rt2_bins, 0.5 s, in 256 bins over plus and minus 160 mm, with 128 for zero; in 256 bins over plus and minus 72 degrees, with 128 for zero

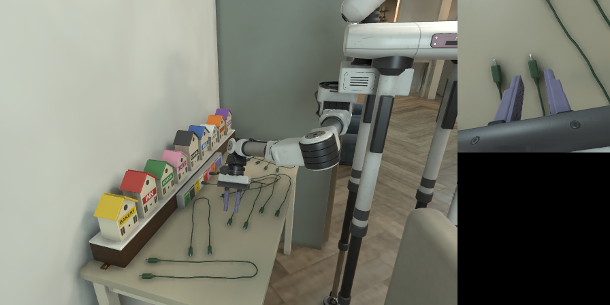R 555 276 49, -3 49 -87, 100 7 0, 28. Base. Camera 257 1086 642, 32 -86 -40, -94 -34 -3

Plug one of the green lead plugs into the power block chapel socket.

0 127 130 125 128 128 129 191 128 128 128
